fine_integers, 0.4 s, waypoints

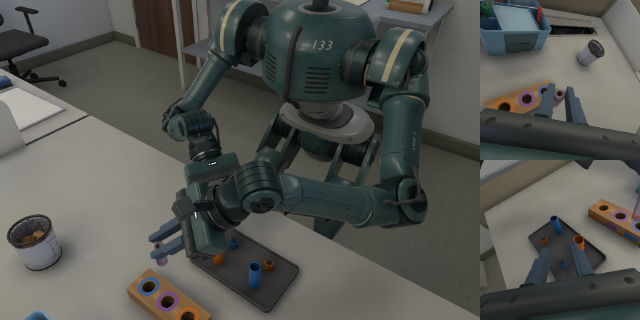R 476 66 840, 41 73 -55, 87 -50 -2, 36. L 636 48 893, 47 -62 -62, -59 -75 30, 18. Base. Camera 866 394 1377, -63 -48 -61, -60 80 0
47582,6629,84040,-20861,-11875,-11058,3638,63648,4800,89331,23495,-6378,9312,1850,0,0,0

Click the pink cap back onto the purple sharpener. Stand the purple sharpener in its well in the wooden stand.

46396,14086,82126,-21999,-12186,-10473,3338,65792,7515,87505,23273,-10546,10693,3,-6,23,0
